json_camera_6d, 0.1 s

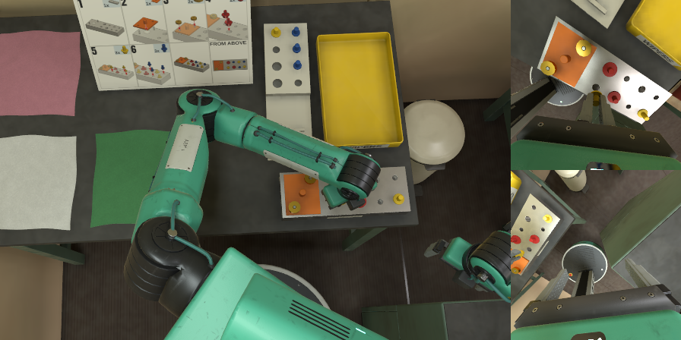R 411 203 1113, 0 26 97, 82 55 -15, 110. L 207 66 1288, 0 26 97, 91 -40 11, 12. Base. Camera 2221, 0 -26 -97
{"right": {"position": [0.411, 0.203, 1.113], "rotation": [0.569, -0.794, 0.215, 0.823, 0.550, -0.145], "gripper": 0.110}, "left": {"position": [0.207, 0.066, 1.288], "rotation": [-0.410, -0.880, 0.238, 0.912, -0.396, 0.107], "gripper": 0.012}, "base": [0.000, 0.000, 0.000]}

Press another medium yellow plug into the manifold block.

{"right": {"position": [0.411, 0.203, 1.113], "rotation": [0.569, -0.794, 0.214, 0.823, 0.550, -0.145], "gripper": 0.110}, "left": {"position": [0.207, 0.066, 1.289], "rotation": [-0.410, -0.880, 0.238, 0.912, -0.396, 0.107], "gripper": 0.000}, "base": [0.000, 0.000, 0.000]}
